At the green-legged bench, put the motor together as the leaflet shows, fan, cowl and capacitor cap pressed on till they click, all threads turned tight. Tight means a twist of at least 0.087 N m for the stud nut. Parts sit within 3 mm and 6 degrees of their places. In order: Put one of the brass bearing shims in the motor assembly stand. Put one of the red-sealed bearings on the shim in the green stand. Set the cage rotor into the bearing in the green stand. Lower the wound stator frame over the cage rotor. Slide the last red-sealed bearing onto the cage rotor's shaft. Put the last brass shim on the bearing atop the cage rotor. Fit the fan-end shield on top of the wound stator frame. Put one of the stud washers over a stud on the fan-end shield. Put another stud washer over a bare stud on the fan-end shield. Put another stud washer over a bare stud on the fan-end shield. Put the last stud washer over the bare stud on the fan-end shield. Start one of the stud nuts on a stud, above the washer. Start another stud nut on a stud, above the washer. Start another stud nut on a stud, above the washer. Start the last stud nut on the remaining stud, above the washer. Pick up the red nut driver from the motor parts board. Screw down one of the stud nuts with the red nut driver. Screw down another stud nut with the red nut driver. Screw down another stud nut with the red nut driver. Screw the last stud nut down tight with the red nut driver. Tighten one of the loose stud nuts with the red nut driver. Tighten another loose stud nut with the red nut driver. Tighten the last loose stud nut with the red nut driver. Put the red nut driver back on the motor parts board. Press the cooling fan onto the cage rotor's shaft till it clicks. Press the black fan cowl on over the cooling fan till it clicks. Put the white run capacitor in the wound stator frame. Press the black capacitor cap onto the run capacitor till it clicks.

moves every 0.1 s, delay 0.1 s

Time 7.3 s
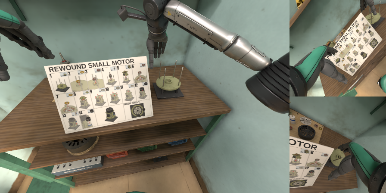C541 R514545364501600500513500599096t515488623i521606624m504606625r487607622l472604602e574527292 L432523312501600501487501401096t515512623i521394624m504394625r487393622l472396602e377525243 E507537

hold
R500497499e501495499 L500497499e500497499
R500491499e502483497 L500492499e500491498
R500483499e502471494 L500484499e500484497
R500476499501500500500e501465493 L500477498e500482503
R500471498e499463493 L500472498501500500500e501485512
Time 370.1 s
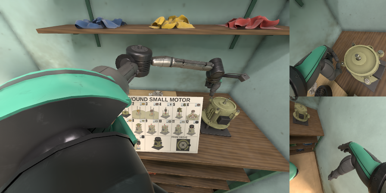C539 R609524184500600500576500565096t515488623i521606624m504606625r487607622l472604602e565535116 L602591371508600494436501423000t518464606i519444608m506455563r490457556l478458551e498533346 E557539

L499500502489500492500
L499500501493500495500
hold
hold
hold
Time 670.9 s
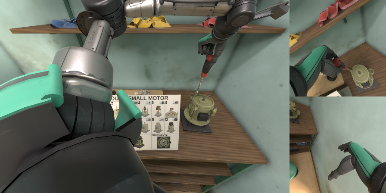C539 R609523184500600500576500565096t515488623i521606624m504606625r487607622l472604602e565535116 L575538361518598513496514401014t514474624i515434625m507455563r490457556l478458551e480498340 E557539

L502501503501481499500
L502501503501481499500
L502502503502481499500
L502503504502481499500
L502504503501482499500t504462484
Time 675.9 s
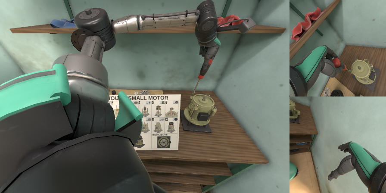C539 R609523184500600500576500565096t515488623i521606624m504606625r487607622l472604602e565535116 L577544366514599506430514430014t512474624i515434625m507455563r490457556l478458551e468509345 E557539

L501500501500518503500
L500501500499512501500
hold
hold
hold
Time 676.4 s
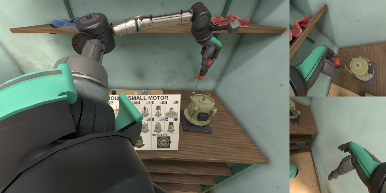C539 R609523184500600500576500565096t515488623i521606624m504606625r487607622l472604602e565535116 L577545366510599503415510449014t512474624i515434625m507455563r490457556l478458551e467512345 E557539

L501500500500513503500
L501500499501527505500
L502500499500539507500
L502499500500545508500
L502499501500545508500
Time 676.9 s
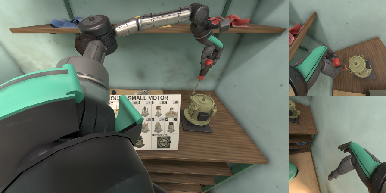C539 R609523184500600500576500565096t515488623i521606624m504606625r487607622l472604602e565535116 L577545366505600501403505478014t512474624i515434625m507455563r490457556l478458551e469513346 E557539

L502499500500539506500
L501497499500526504500
L500492499500510501500
L499491499500489498500
L498493499500470495500
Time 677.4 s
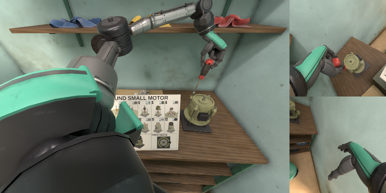C539 R609523184500600500576500565096t515488623i521606624m504606625r487607622l472604602e565535115 L577545366496600501405496532014t512474624i515434625m507455563r490457556l478458551e481513346 E557539

L496497499500458493500
L497498499500452491500e468497498
L498500499500449491500
L499499499500448491500
L500500499501448491500e501486495
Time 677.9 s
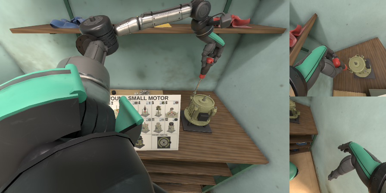C539 R609523184500600500576500565096t515488623i521606624m504606625r487607622l472604602e565535116 L577543366507600501407507464014t512474624i515434625m507455563r490457556l478458551e468513346 E557539

L500500499501445490500
L499500499501442490500e529475492
L499499499501440490500
L500498499501440490500e553474486
L500499499500440491500
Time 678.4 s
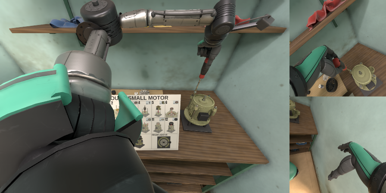C539 R609522184500600500576500565096t515488623i521606624m504606625r487607622l472604602e565535116 L576543365518597514479517404014t512474624i515434625m507455563r490457556l478458551e477503343 E557539

L501499499500444492500t507462484
L501500498500463495500e539495487
hold
hold
L497500500500499501500
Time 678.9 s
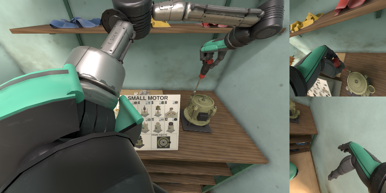C539 R609523184500600500576500565096t515488623i521606624m504606625r487607622l472604602e564535116 L576543365516595526551515415014t512474624i515434625m507455563r490457556l478458551e497498337 E557539

hold
hold
hold
hold
L500501500500504500500
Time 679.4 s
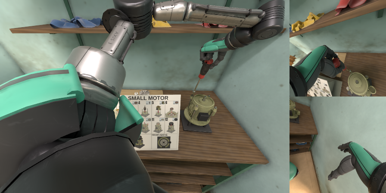C539 R609523184500600500576500565096t515488623i521606624m504606625r487607622l472604602e565535116 L576543365515595526552515416014t512474624i515434625m507455563r490457556l478458551e498498336 E557539

L499504500500511501500
L499505500500516502500
L499504500500517503500
L500503500500517503500
L500503501500517503500
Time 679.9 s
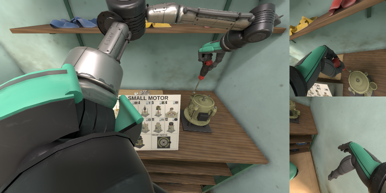C539 R609523184500600500576500565096t515488623i521606624m504606625r487607622l472604602e565535116 L576545365517596524538516409014t512474624i515434625m507455563r490457556l478458551e493500339 E557539

L500503502500517503500
L500503502500517503500
L500502502500517503500
L500502502500518503500
L500503502499514502500
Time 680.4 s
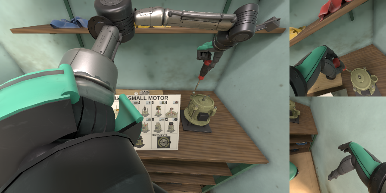C539 R609523184500600500576500565096t515488623i521606624m504606625r487607622l472604602e565535116 L576545365518597519506518402014t512474624i515434625m507455563r490457556l478458551e484502342 E557539

L500503501499507501500
hold
hold
hold
hold
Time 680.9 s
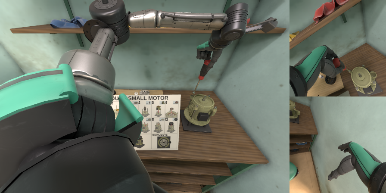C539 R609523184500600500576500565096t515488623i521606624m504606625r487607622l472604602e565535116 L577545365518597516493518402014t512474624i515434625m507455563r490457556l478458551e481503343 E557539

L500503502500500500500
L499503502500505501500
L499503503500512503500
L500503503500517503500
L500504503500518503500
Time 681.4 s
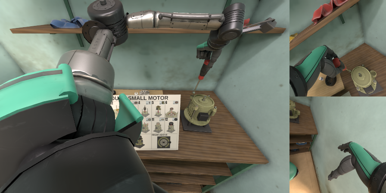C539 R609523184500600500576500565096t515488623i521606624m504606625r487607622l472604602e565535116 L576545366518597515485518403014t512474624i515434625m507455563r490457556l478458551e478505343 E557539

L500504503499519503500
L500504502499519504500
L501504502500519504500
L501504502500519504500
L501504502500520503500
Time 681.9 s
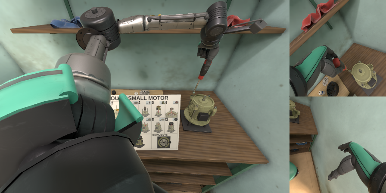C539 R609523184500600500576500565096t515488623i521606624m504606625r487607622l472604602e565535116 L576545366516598510454516413014t512474624i515434625m507455563r490457556l478458551e472509345 E557539

L501504502499520503500
L500504502499519503500
L500504502500519504500
L501504502500519504500
L501504502499519504500
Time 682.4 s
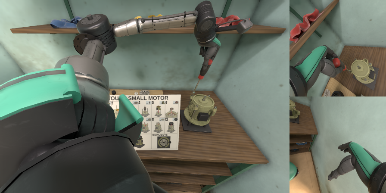C539 R609523184500600500576500565096t515488623i521606624m504606625r487607622l472604602e565535116 L577545366513599505426513434014t512474624i515434625m507455563r490457556l478458551e467513346 E557539

L501504502499514502500
hold
hold
hold
L500504501499502501500
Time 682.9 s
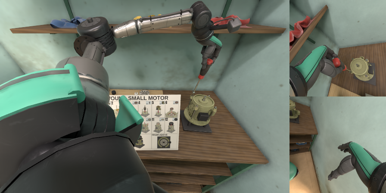C539 R609523184500600500576500565096t515488623i521606624m504606625r487607622l472604602e565535116 L577544366511599503415511449014t512474624i515434625m507455563r490457556l478458551e467514346 E557539

L500504501499508503500
L500504502499514504500
L501504502500517504500
L501504501500518503500
L501504501499518504500
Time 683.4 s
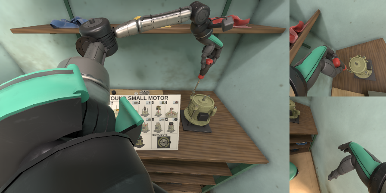C539 R609523184500600500576500565096t515488623i521606624m504606625r487607622l472604602e565535116 L577545366507600502406507467014t512474624i515434625m507455563r490457556l478458551e468514346 E557539

L500504501499518504500
L501504501499518504500
L501504502499518504500
L501504501499518504500
L500504501500518503500
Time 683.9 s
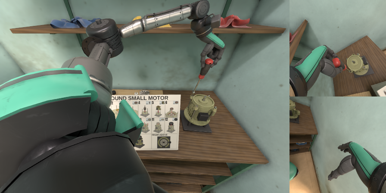C539 R609523184500600500576500565096t515488623i521606624m504606625r487607622l472604602e565535116 L577545366501600500400501498014t512474624i515434625m507455563r490457556l478458551e473515347 E557539

L500504501500518504500
L501504501499518504500
L501503501499518504500
L501503501499516503500
hold
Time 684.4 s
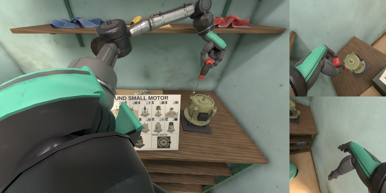C539 R609523184500600500576500565096t515488623i521606624m504606625r487607622l472604602e565535116 L577545366496600501404496528014t512474624i515434625m507455563r490457556l478458551e480515347 E557539

L500503501500503502500
hold
hold
L500499500499498500500
L499497499499494499500
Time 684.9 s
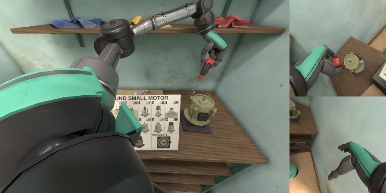C539 R609523184500600500576500565096t515488623i521606624m504606625r487607622l472604602e565535116 L577545366495600501406495533014t512474624i515434625m507455563r490457556l478458551e483515347 E557539

L498497499499480496500
L498498499500465494500
L497498499500455492500
L497498498500451491500e471499498
L498499498500449490500
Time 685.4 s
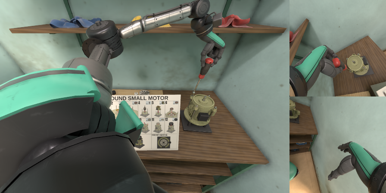C539 R609523184500600500576500565096t515488623i521606624m504606625r487607622l472604602e565535116 L576544366504600500402504483014t512474624i515434625m507455563r490457556l478458551e472516347 E557539

L499500498500448490500
L500500499500447490500e505488497
L500500499500444490500
L499499499500441490500
L499499499500440491500e547478493
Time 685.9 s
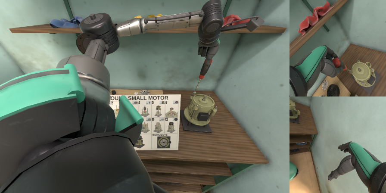C539 R609523184500600500576500565096t515488623i521606624m504606625r487607622l472604602e565535116 L576544366518598509457516411014t512474624i515434625m507455563r490457556l478458551e470512346 E557539

L500499499500440491500
L501500499501440491500e560484485
L501501498501450493500
L501500498500472497500
hold
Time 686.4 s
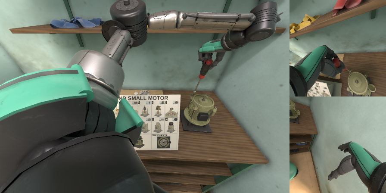C539 R609523184500600500576500565096t515488623i521606624m504606625r487607622l472604602e565535116 L576544366517595527549515414014t512474624i515434625m507455563r490457556l478458551e494504341 E557539

hold
hold
hold
hold
L501501499500505501500
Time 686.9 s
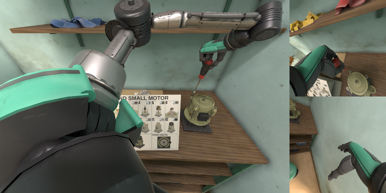C539 R609523184500600500576500565096t515488623i521606624m504606625r487607622l472604602e565535116 L576544365516595526551515415014t512474624i515434625m507455563r490457556l478458551e497504340 E557539

L500503499500512503500
L499503500500516503500
L498503501500517503500
L498503501500517503500
L499503501500517503500
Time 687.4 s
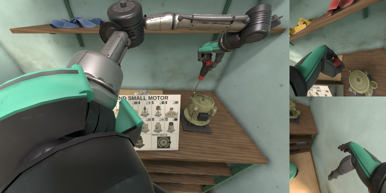C539 R609523184500600500576500565096t515488623i521606624m504606625r487607622l472604602e565535116 L576545365517596523531517406014t512474624i515434625m507455563r490457556l478458551e492505342 E557539

L501503501500517503500
L501503502500517503500
L500503502500517503500
L500503502500516503500
L500503502500511502500
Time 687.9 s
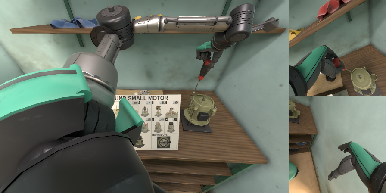C539 R609523184500600500576500565096t515488623i521606624m504606625r487607622l472604602e565535116 L576545365518597519504518402014t512474624i515434625m507455563r490457556l478458551e483508344 E557539

hold
hold
hold
hold
hold
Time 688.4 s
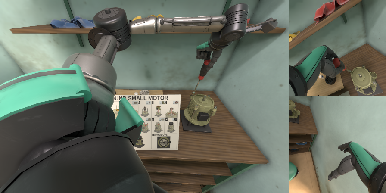C539 R609523184500600500576500565096t515488623i521606624m504606625r487607622l472604602e565535116 L576545366518597517494519402014t512474624i515434625m507455563r490457556l478458551e481509345 E557539

L499503501499503501500
L500503502499511503500
L501503503499517504500
L500503503499519504500
L500504502499519504500
L500504502500519503500
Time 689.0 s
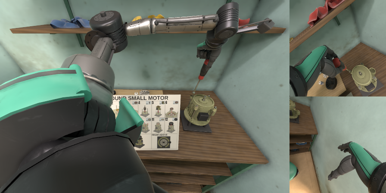C539 R609523184500600500576500565096t515488623i521606624m504606625r487607622l472604602e565535116 L576545366517598513474517405014t512474624i515434625m507455563r490457556l478458551e477511346 E557539

L501504502500519503500
L501504502499519504500
L501504502499519504500
L500504502500519504500
L500504502500519503500
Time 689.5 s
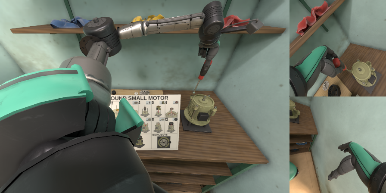C539 R609523184500600500576500565096t515488623i521606624m504606625r487607622l472604602e565535116 L577545366515599508443515419014t512474624i515434625m507455563r490457556l478458551e471514347 E557539

L500504502499519503500
L501504502499520504500
L501504502499520504500
L501504501499516503500
hold
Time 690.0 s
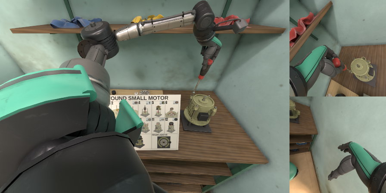C539 R609523184500600500576500565096t515488623i521606624m504606625r487607622l472604602e565535116 L577545366511599504419511443014t512474624i515434625m507455563r490457556l478458551e468517347 E557539

L500504501500503501500
hold
hold
hold
L500504502499502501500
L501504502498509502500
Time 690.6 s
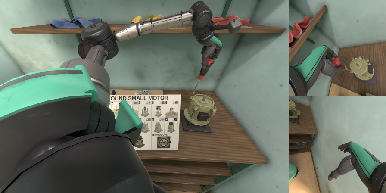C539 R609523184500600500576500565096t515488623i521606624m504606625r487607622l472604602e565535116 L577545366510599504414510450014t512474624i515434625m507455563r490457556l478458551e468517347 E557539

L501504502498515503500
L501504502499517503500
L501504502499517503500
L501504501499518503500
L501504501499518504500
